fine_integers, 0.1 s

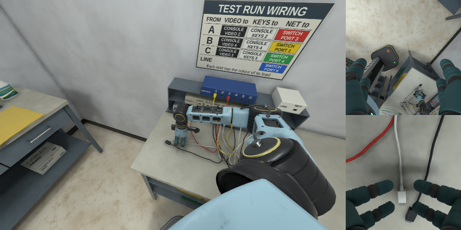R 410 -342 27, -3 -2 -100, -62 78 0, 26, tips 19 -21 109, 19 21 109, -19 21 109, -19 -21 109. L 500 277 574, 0 0 -100, 91 -43 0, 112, tips 19 66 131, 19 -66 131, -19 -66 131, -19 66 131. Base. Head -38 45. Camera 118 -51 647, 56 -44 -71, -62 -79 0
40990,-34211,2731,10241,-29327,146,2553,1857,-2051,10913,1857,2123,10931,-1857,2070,10891,-1857,-2072,10909,50015,27686,57405,26501,16830,-38,11170,1858,6608,13105,1857,-6609,13103,-1857,-6608,13104,-1857,6611,13103,0,0,0,-6642,7846

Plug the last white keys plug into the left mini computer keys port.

41328,-34452,856,10470,-29290,254,2121,1857,-1951,10813,1857,1923,10831,-1857,1870,10791,-1857,-1872,10809,50011,27664,57412,26502,16830,-48,11170,1858,6608,13106,1857,-6609,13104,-1857,-6608,13104,-1857,6611,13103,14,-23,-3,-6634,7845
